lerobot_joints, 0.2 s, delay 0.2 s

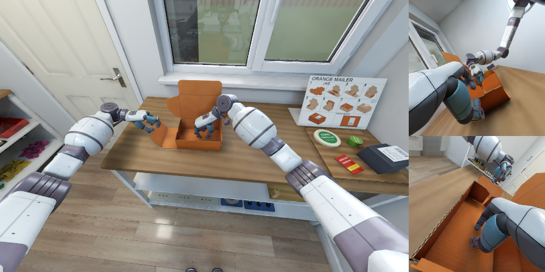R joints 63 23 -45 87 71 -78 -44, 709 6 23, 1 -1 -100, 8 100 -1, 10, tips 22 35 153, 24 76 153, 9 54 83. L joints 59 40 -32 63 127 -89 -90, 720 270 73, -4 -66 -75, 3 75 -66, 15, tips 24 -34 129, 26 -85 134, 8 -54 87. Torso joints 511. Base. Head 0 48. Camera 168 1 621, 67 0 -74, 0 -100 0
{"right_j1.pos": 62.6, "right_j2.pos": 22.6, "right_j3.pos": -45.0, "right_j4.pos": 86.7, "right_j5.pos": 70.6, "right_j6.pos": -78.3, "right_j7.pos": -44.3, "right_grip.pos": 8, "right_thumb_x.pos": 21.9, "right_thumb_y.pos": 35.2, "right_thumb_z.pos": 152.7, "right_index_x.pos": 24.0, "right_index_y.pos": 76.3, "right_index_z.pos": 153.4, "right_middle_x.pos": 8.9, "right_middle_y.pos": 54.0, "right_middle_z.pos": 82.9, "left_j1.pos": 58.7, "left_j2.pos": 39.9, "left_j3.pos": -32.1, "left_j4.pos": 62.8, "left_j5.pos": 127.4, "left_j6.pos": -88.7, "left_j7.pos": -89.6, "left_grip.pos": 13, "left_thumb_x.pos": 24.1, "left_thumb_y.pos": -33.9, "left_thumb_z.pos": 128.5, "left_index_x.pos": 25.6, "left_index_y.pos": -84.6, "left_index_z.pos": 133.6, "left_middle_x.pos": 8.5, "left_middle_y.pos": -54.2, "left_middle_z.pos": 86.9, "t1.pos": 511.3, "forward.pos": 0.0, "left.pos": 0.0, "turn_left.pos": 0.0, "pan.pos": 0.0, "tilt.pos": 48.1}

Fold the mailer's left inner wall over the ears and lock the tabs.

{"right_j1.pos": 62.1, "right_j2.pos": 22.5, "right_j3.pos": -45.1, "right_j4.pos": 85.8, "right_j5.pos": 70.7, "right_j6.pos": -77.5, "right_j7.pos": -45.4, "right_grip.pos": 10, "right_thumb_x.pos": 20.9, "right_thumb_y.pos": 35.2, "right_thumb_z.pos": 152.7, "right_index_x.pos": 23.0, "right_index_y.pos": 81.3, "right_index_z.pos": 154.4, "right_middle_x.pos": 8.9, "right_middle_y.pos": 54.7, "right_middle_z.pos": 86.5, "left_j1.pos": 59.6, "left_j2.pos": 39.8, "left_j3.pos": -34.6, "left_j4.pos": 64.7, "left_j5.pos": 122.6, "left_j6.pos": -86.6, "left_j7.pos": -88.1, "left_grip.pos": 8, "left_thumb_x.pos": 24.4, "left_thumb_y.pos": -37.1, "left_thumb_z.pos": 131.3, "left_index_x.pos": 25.9, "left_index_y.pos": -78.0, "left_index_z.pos": 132.4, "left_middle_x.pos": 8.5, "left_middle_y.pos": -54.2, "left_middle_z.pos": 84.9, "t1.pos": 509.6, "forward.pos": 0.0, "left.pos": 0.1, "turn_left.pos": 0.0, "pan.pos": 0.0, "tilt.pos": 48.1}
